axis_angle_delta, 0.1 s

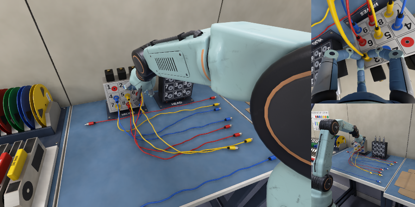R 616 77 146, 66 0 -75, 63 55 55, 12, tips 0 -13 130, 16 11 135, -8 -3 129. Base. Head -18 38. Camera 76 184 488, 75 -24 -62, -31 -95 0

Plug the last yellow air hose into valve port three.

position: 0.1 -0.1 -0.1; rotation: -0.23 0.81 -0.54 0.1; gripper: 2.7; thumb: 0.0 -0.7 0.1; index: 0.4 0.2 -0.3; middle: -1.2 1.1 0.2
base: 0.0 0.0 0.0
